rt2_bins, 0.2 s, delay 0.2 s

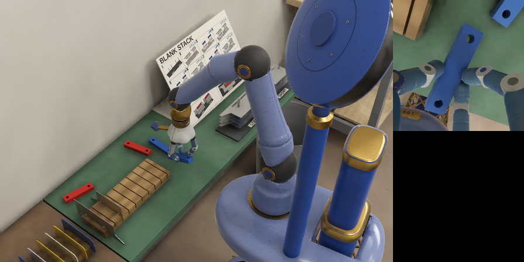R 408 -29 68, -1 0 -100, -21 -98 0, 17, tips 0 -26 147, 10 8 143, -7 9 145. Base. Camera -226 1026 1379, 34 -63 -70, -88 -47 -1

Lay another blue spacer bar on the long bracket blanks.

0 129 114 150 134 130 154 250 128 128 128 129 129 129 128 127 128 128 128 128
